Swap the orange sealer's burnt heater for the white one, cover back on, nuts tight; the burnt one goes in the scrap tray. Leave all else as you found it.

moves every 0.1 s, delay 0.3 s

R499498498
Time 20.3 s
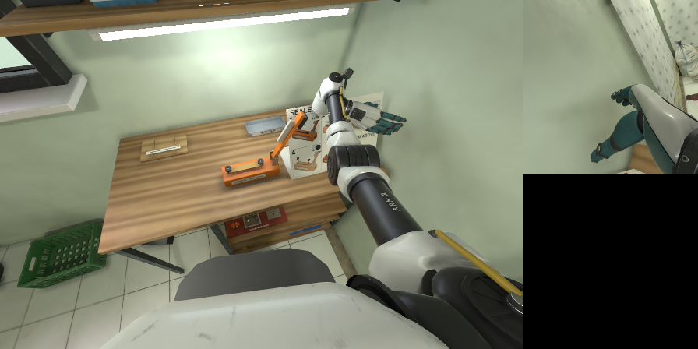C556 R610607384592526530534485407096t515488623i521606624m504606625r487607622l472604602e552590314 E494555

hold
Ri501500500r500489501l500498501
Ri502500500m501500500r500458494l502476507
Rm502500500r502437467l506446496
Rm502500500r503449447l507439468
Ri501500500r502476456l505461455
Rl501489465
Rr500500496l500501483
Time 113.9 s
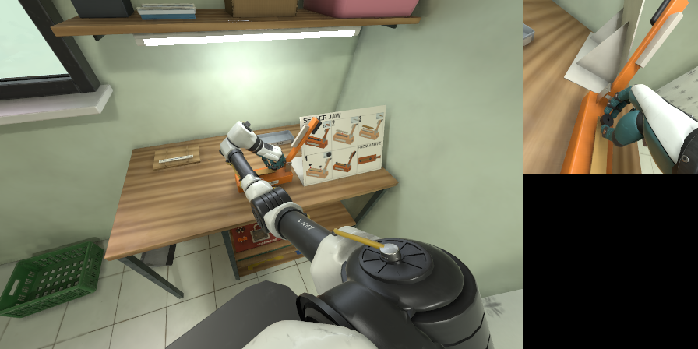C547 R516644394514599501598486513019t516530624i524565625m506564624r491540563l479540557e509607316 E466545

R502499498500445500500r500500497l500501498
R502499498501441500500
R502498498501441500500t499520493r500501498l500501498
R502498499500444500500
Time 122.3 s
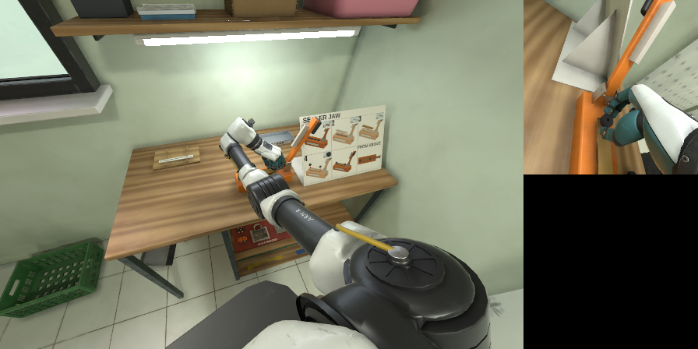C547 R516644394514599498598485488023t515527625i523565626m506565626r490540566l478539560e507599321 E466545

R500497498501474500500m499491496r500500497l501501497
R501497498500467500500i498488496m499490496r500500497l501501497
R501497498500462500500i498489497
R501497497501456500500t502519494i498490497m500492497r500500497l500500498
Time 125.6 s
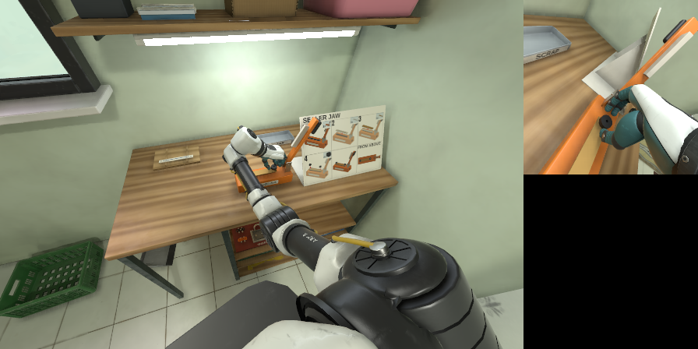C547 R516643394513599505593486534032t515523624i523570626m506570625r490540565l479539559e514616310 E466545

R500499499500515500500
hold
R500498498
hold
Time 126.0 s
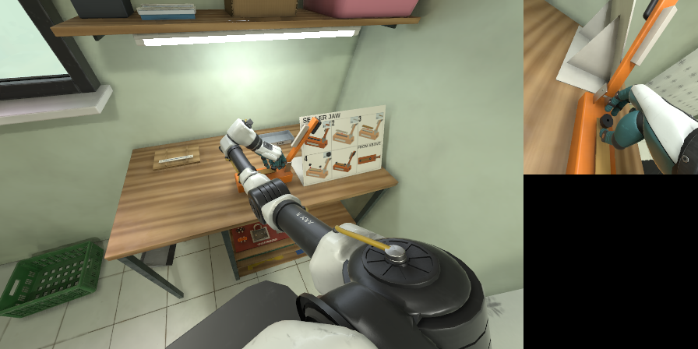C547 R516644394515599499598485491032t515523624i523570626m506570625r490540566l479539560e507601320 E466545

Rt500505500i500494500m500495500
R500498498500499500500
R499498498500498500500i500494500m500495500
Rt501500500i500498500m501500500
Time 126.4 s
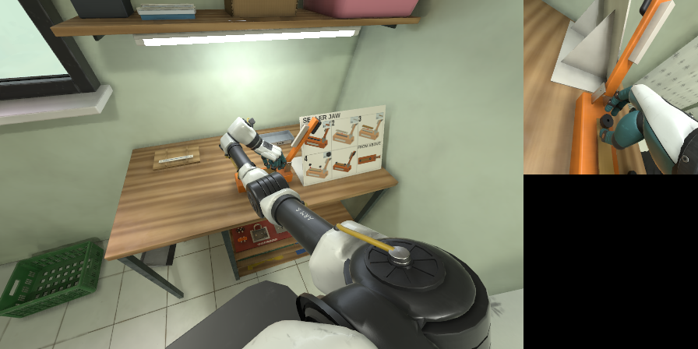C547 R516644394515599498598485486032t515523624i523570626m506570625r490540566l479539560e506598321 E466545

R500498498500498500500t501507499i500496499m500498499r500500499l500500499
Rt501515496i499492497m500494497r500500497l500500497
R500498499500494500500t502521493i499489496m499491496l501500497
R500498499500482500500r500500497
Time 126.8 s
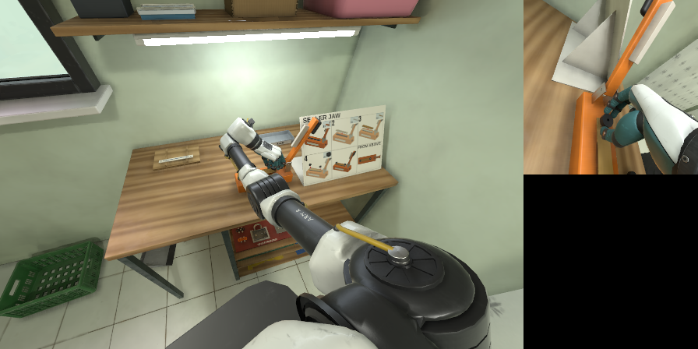C547 R516644394515599498598485488024t515527624i524565626m506565625r490540566l479539560e507599321 E466545

R500497498500471500500t502520494i498488497m500491498r500500497l501501498
R501497497501465500500t502519494m500491497l500500498
R501498497501459500500r500500497l500500498
R501498497500453500500t501519494m500492497r500500497l500500498
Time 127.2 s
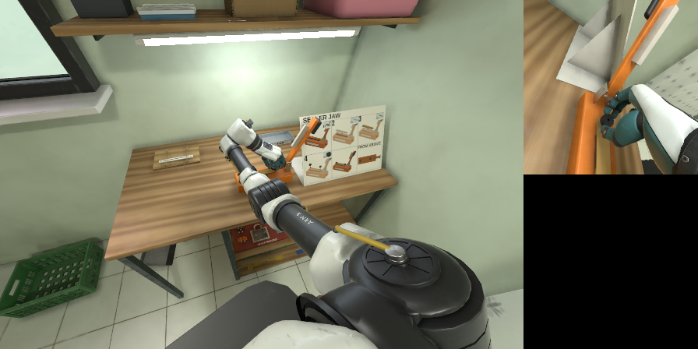C547 R516644394514599499599486500019t515530624i524564625m506564624r490540563l479540557e508604318 E466545

R501498498500448500500t500517495i498490497m500494498l500501498
R501498498501442500500t499516496r500501498l500501498
R501498498501441500500t499515496i499491497m500495498l500501498
R501498498501444500500t499514496m500496498r499501498
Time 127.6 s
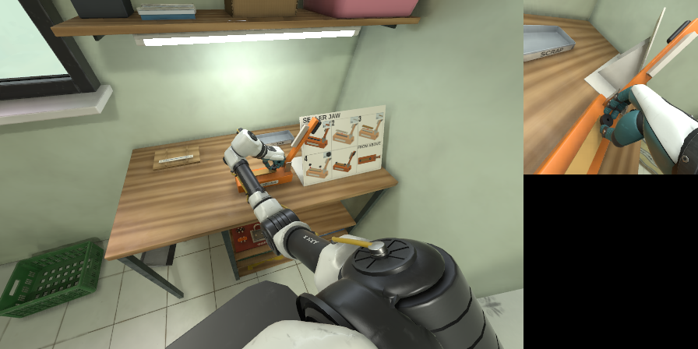C547 R516644394512599507584486553019t517529624i524564626m506563624r490540559l479540554e518621305 E466545

R501498499500447500500t498511497i499493498m500497499r499501499l500501499
R501498499500450500500t498510497
R501498499500453501500r500502499
R500498499500463501500
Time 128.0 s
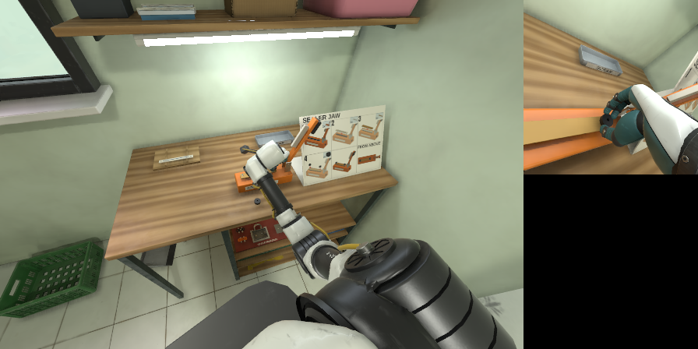C547 R516644394504599514520485597019t517529624i524564626m506563625r490541557l478541552e541629296 E466545

R500497499499480501500
R500498499499494501500t499512497i499491498m501495498
Rt499513496i499491497m501494497
R500498498500500501500
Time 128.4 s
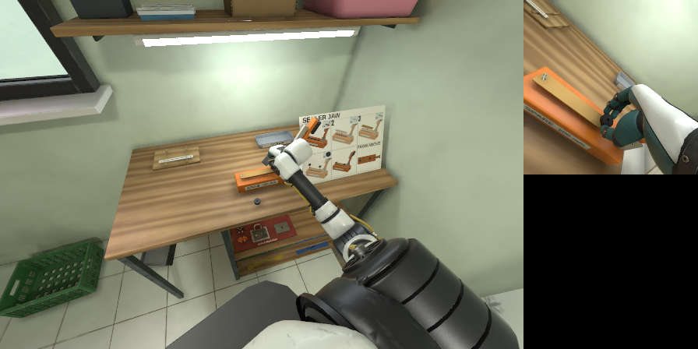C547 R516644394495599514458485590020t515529624i524564626m506564625r490543556l478542551e566621298 E466545

Rt500512497m500494498
Rt501513497
Rt501507498i499495499m500496499
R499498499500501500500t500501500i500499500m500499500
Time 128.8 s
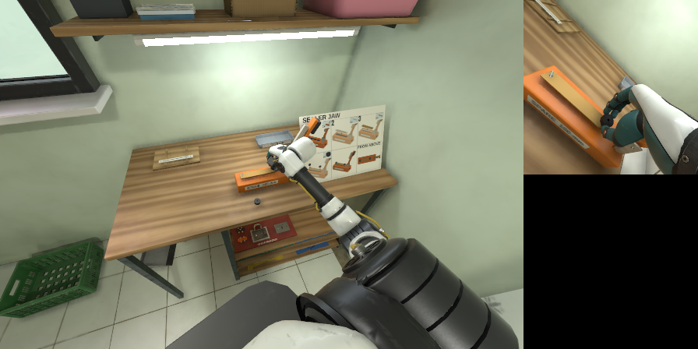C547 R516644394493599513453485587019t514529624i524563626m507564625r490543556l478542551e569619299 E466545

R499497499500509500500t500498500i500502500m500502500
R499496498500525500500t500496500i500504500m500504500
R498494498500539500500t500496500i500504500m500505500
R498494499500546500500
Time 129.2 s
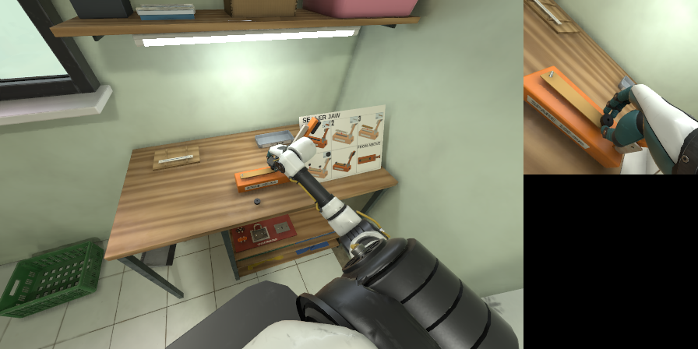C547 R516644394493599513454485588021t514528624i525564626m507565625r490543556l478542551e569619299 E466545

R498495500500551499500i500503500m500501500r500500503l500500502
R498497500500555499500i499502500r500499504l501498505
R497498500500559499500r500496505l500499503
R497499500500560499500m500501500r500498505l501498505
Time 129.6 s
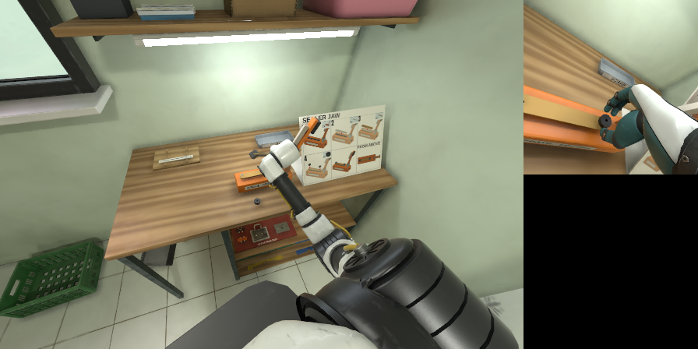C547 R516642394500599515506486599030t514524624i525569626m507570625r490543556l478542551e552627296 E466545

R497499500500556498500t501500500r500500504
R499499500499552499500r500501503
R500499499499545499500r500500502l500500502
R500499499500537499500r500500502
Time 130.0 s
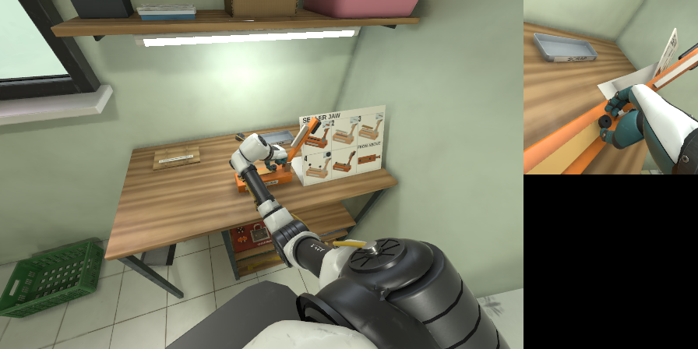C547 R516642394510599510576486564031t514524624i524570626m507570625r490540562l479540556e524625301 E466545

R500501499500532499500r500500502
R500501500500529500500r500499501
R500500499500521500500
hold
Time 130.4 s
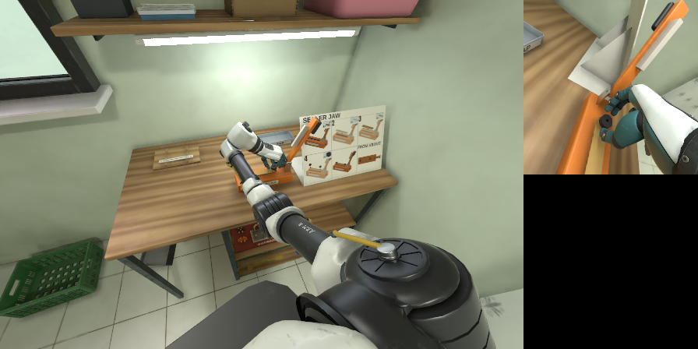C547 R516643394515599501598485510031t515524624i524570626m507571625r490541565l479539559e511610314 E466545

hold
hold
hold
Rt500503500i500495500m500496500
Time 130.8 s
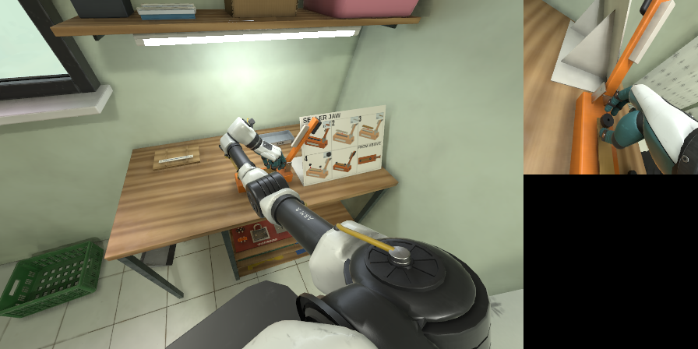C547 R516644394515599498598485486031t515524624i524570626m507571625r490540566l479539559e506598321 E466545

R500497498500499500500t500505500i500493500m500495500
R500497498500498500500m500495500
R500498498500498500500t500502500i500498499m500498500
R500498499500498500500t500507498i499495498m500497498r500501499
R500498499500496500500t501515495i499492497m499494497r500500497l500500497
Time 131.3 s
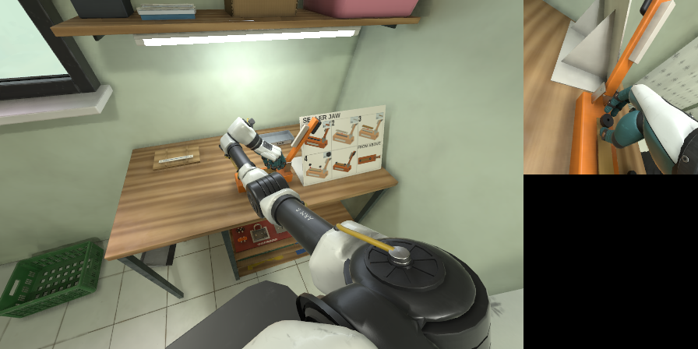C547 R516644394515599498598485487026t515526624i524566626m507568625r490540566l479539559e506599321 E466545

R500498498500486500500t502521493i499489497m499492496l501500497
R500497497501474500500r500500497
R500497497501465500500i498489497m500492497r500500497l501501498
R501497497500458500500i498489497r500500497l500500498
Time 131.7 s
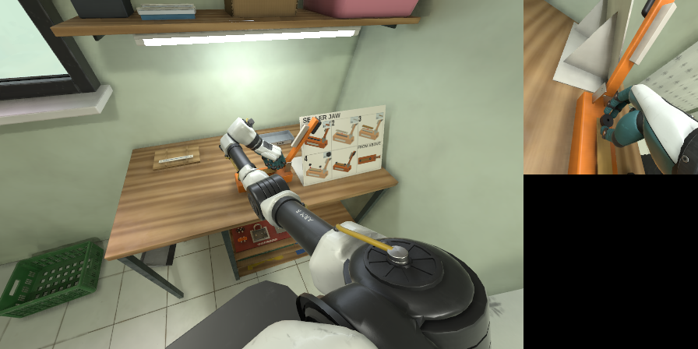C547 R516644394515599498598485491021t515528624i524564625m506564624r490540565l479540559e507600320 E466545

R501498498500454500500r500500497l500500498
R501498498501449500500t500519494r500500497l500500498
R501498498501442500500
R502498498501440500500r500501498l500501498
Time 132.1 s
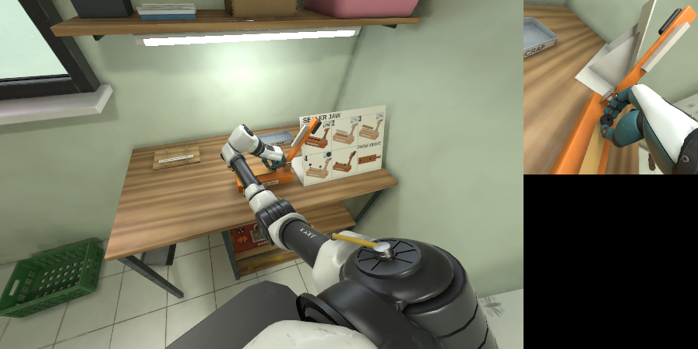C547 R516644394513599505593486535019t516530624i524564625m506563624r490540561l479540555e514616309 E466545

R502497498500442500500
R501497499500445500500
R501498499500450500500m500493498r499501499l500501499
R501498499500454501500
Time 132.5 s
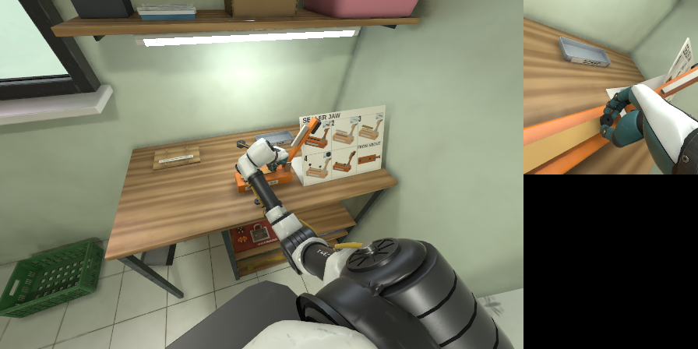C547 R516644394506599513542486590019t516529624i524564626m506563624r490540558l479540553e533628297 E466545

R500497499500466502500
R500497499500483502500t499518494r500501499
Rt499516495m500493497
Rt499515495r500501499
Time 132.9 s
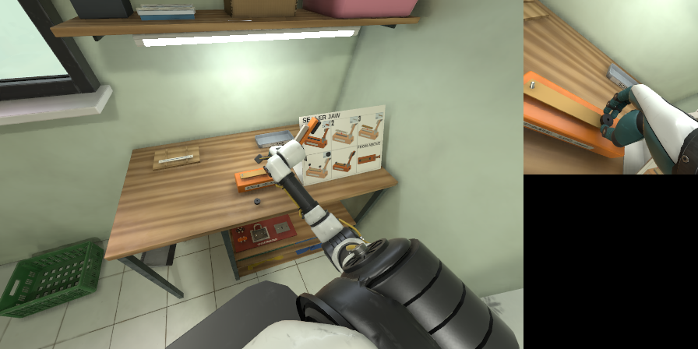C547 R516644394498599514472486595019t516530624i524564626m506564625r490541557l478542552e560624297 E466545

Ri498490497m500494498r500501499
R500497499500500500500t500514496
Rt500510497i499493498m500496498
R500498499500501500500t500503499i500498499m500499499
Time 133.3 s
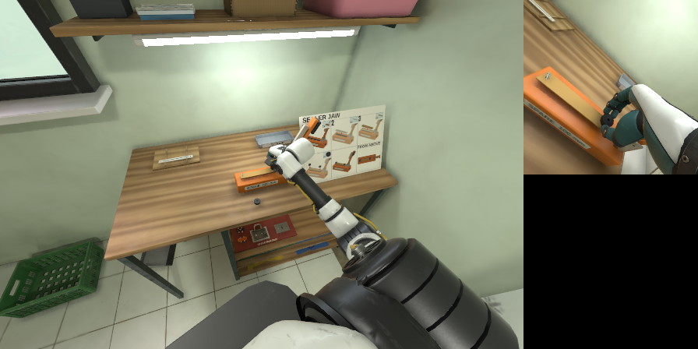C547 R516644394494599514459485590019t515530624i524564626m506564625r490542556l478542551e567620298 E466545

R499497498500505500500t500499500i500501500m500501500
R499496498500520500500t500497500i500503500m500503500r500499500
R498494498500536500500t500496500i500504500m500505500
R498494499500547500500
R497495499500552499500i500504500m500502500r500499502l500499502
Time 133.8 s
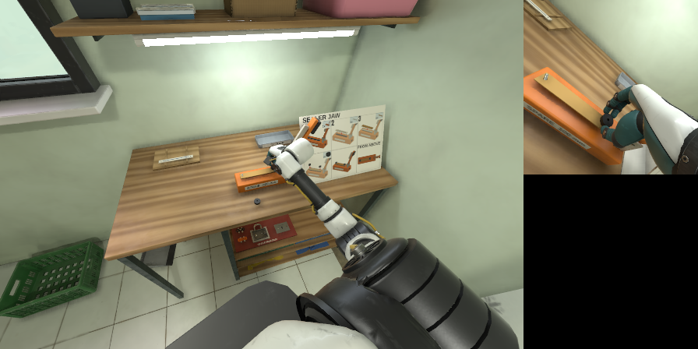C547 R516643394495599514464485592022t515528624i525565626m506566625r490543556l478542551e566621298 E466545

R497498499499555499500m500501500r500499506l501498503
R497499500499560499500t500499501i499501500r500499506l501498505
R498499500500560499500r500499503l500500504
R498499500500557498500r500500502l500500503
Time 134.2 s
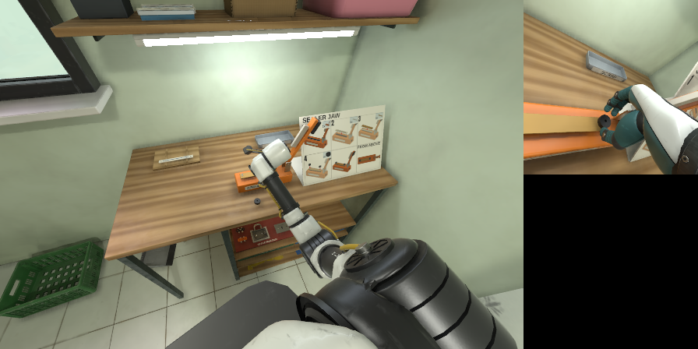C547 R516642394503599514527486595030t515525624i525570626m506570625r490541557l478541552e543628296 E466545

R499499499500550499500r500500502
R499499499500543499500r500500502l500500502
R500501499500536499500r500500502
R500502499499532500500r500500502l500500501
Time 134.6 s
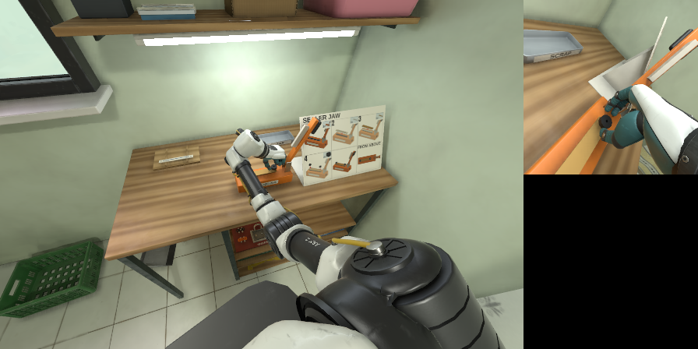C547 R516642394512599507587486546031t515524625i524570626m506570625r490540562l478540557e518621305 E466545

R500501499500529500500r500500502
R500499499500518500500l501499501
hold
hold
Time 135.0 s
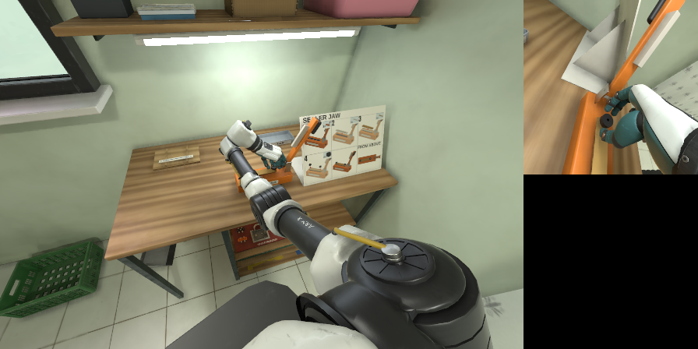C547 R516643394514599499599486498031t515524625i524570626m506570625r490540565l478540559e509606317 E466545

hold
hold
Rt500506500i500494500m500496501
R500498498500499500500
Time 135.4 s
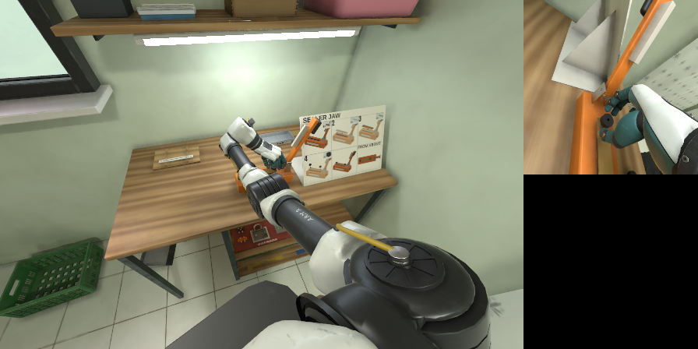C547 R516644394514599498598485487031t515524625i524570626m506570625r490540566l479539560e506599321 E466545

R500497498500498500500i500494500m500495500
R500497498500498500500t500503499i500498499m500499499
R500498498500498500500t501511497i499495498m500497498r500500498l500500499
R500498498500496500500t502518494i499492497m500494497r500500497l500500497
R500498498500485500500t502521493i498490497m500492497
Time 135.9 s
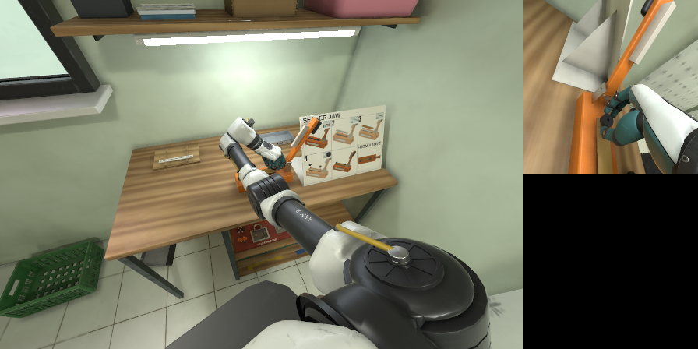C547 R516644394514599498598486489023t515527625i524565626m506566626r490540566l479539560e507600321 E466545

R501497498501474500500i498490497r500500497l501500497
R501497497501464500500t502520494i498489497m500492498r500500497l501501498
R501497498501459500500l501501498
R501498498500454499500t501520493m500493497r500500497l500500498
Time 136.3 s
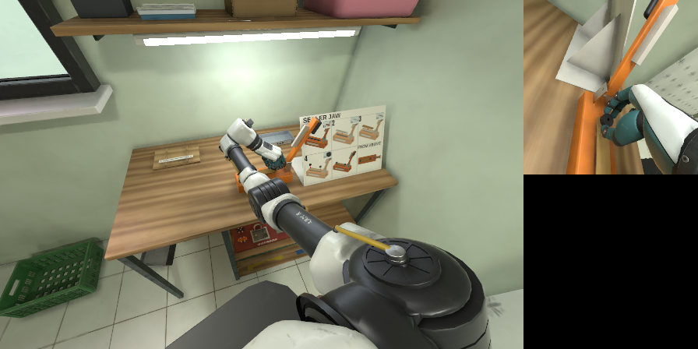C547 R516644394514599499599486498019t515530624i524565625m506564624r490540563l479539557e508604318 E466545

R501498498501448499500
R502498498501443500500t500518494i499490497m500494497r500501497l500500498
R502498498501443500500t500517494i499491497m500495498l500501498
R502497499500444500500t500518494i499490497m500494498
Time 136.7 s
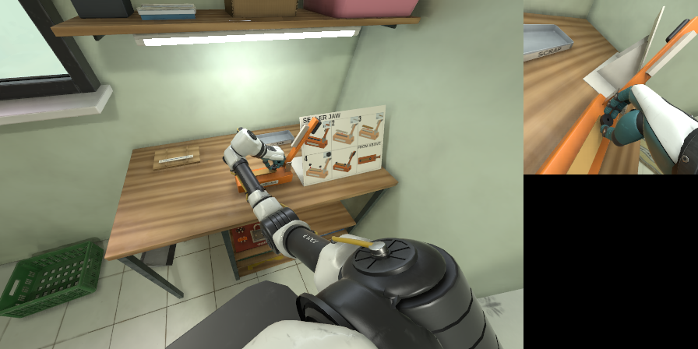C547 R516644394512599507585486551019t516530624i524564625m506563625r490540560l479540555e517620306 E466545

R501498499500446500500t500519494i498490497r499501498l500501499
R500498499500449501500t500520494m499493497l500501499
R500498499500454501500m499492497r499501499
R500496499500469501500i498489497r500502499l500501499
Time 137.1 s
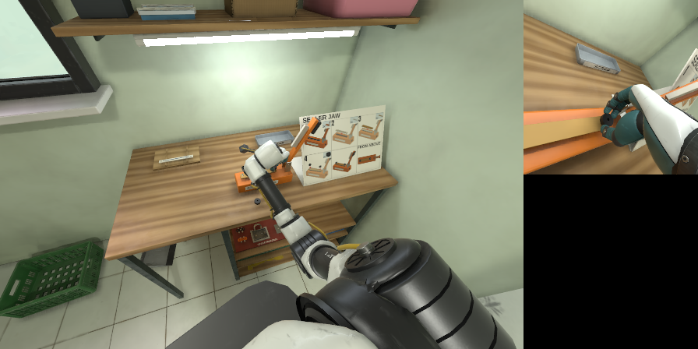C547 R517643394504599514524485596019t516530624i524564625m506564624r491541558l479540552e540629296 E466545

R500495499t502519494
R499496499
Rt502516494i499491497m500494497
Rt501515496m500494498
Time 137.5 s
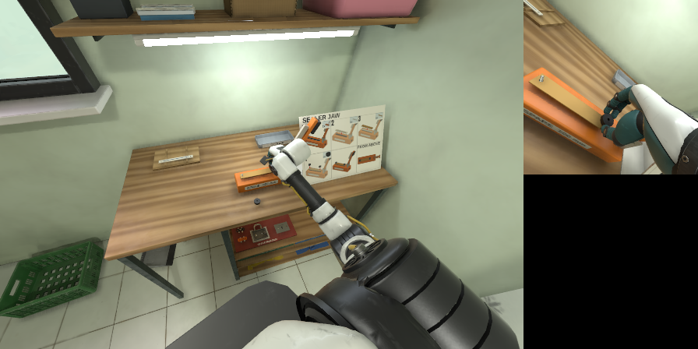C547 R516643394496599514464485592019t514530624i524564625m506564624r490542556l478542551e564622298 E466545

Rt501514496i499492498m500495498
Rt502518494i498491497m500493497
Rt502519494
Ri498490497m500492497
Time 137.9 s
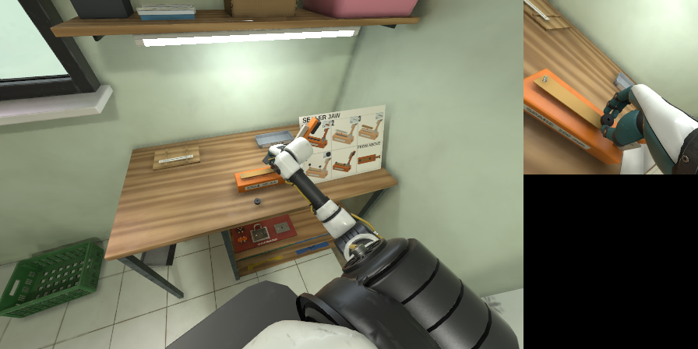C547 R516642394495599514463485592019t514530624i524564625m506564624r490543556l478542551e565621298 E466545

R499498500t502520493i498489497
hold
hold
hold
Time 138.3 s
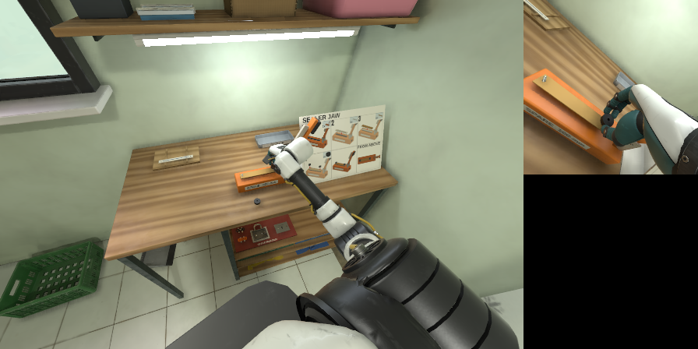C547 R516642394495599514463485592019t514530624i524564625m506564624r490543556l478542551e565621298 E466545

R499494499
R499489497
R499487490500498500500t502519494
R500489479500496500500
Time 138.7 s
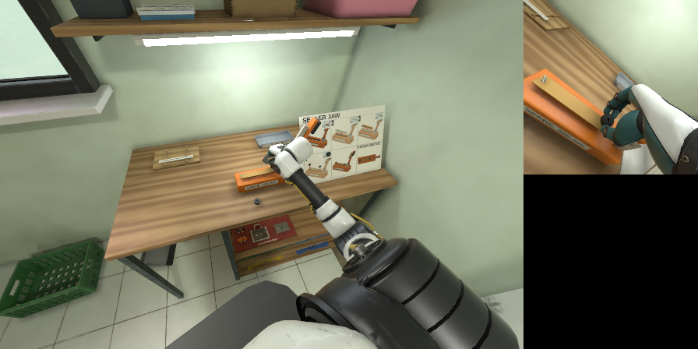C547 R516642394495599514463485592019t514530624i524564625m506564624r490543556l478542551e565621298 E466545

R501492466500491500500
R500496455500487500500t502518495
R500505448500484500500
R498516448499484500500
